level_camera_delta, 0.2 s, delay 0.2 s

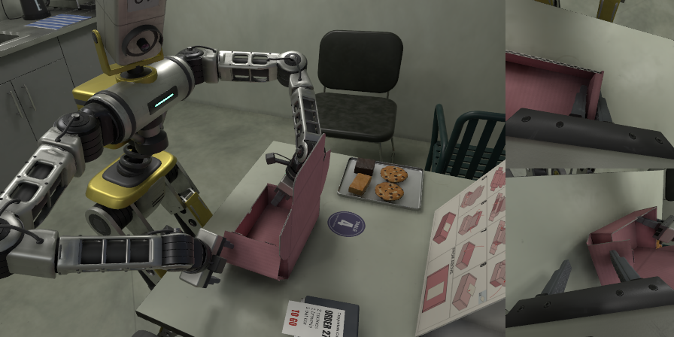R -112 690 611, 28 78 56, 41 -62 67, 72. L 29 744 891, -44 88 19, 43 2 90, 13. Base. Camera 1521, -3 58 82, 100 6 0

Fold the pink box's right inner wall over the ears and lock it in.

R530503554506492491491 L497517507506500510499 B500500500
